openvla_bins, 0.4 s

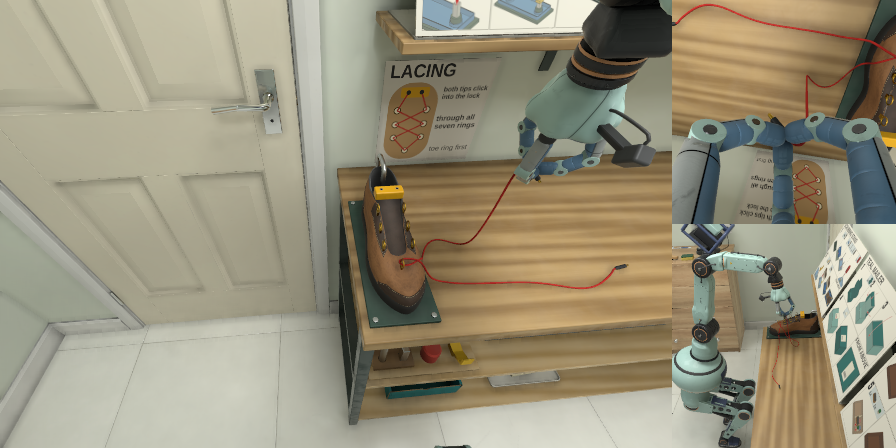R 289 -77 437, 11 54 83, -93 -24 27, 2, tips 0 -7 131, 8 4 133, -9 4 133. Base. Head -5 46. Camera 1305, 0 -70 -72

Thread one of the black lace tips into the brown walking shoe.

72 93 63 133 110 112 0 128 128 128 128 128 128 128 128 128 128 128 128 128 128
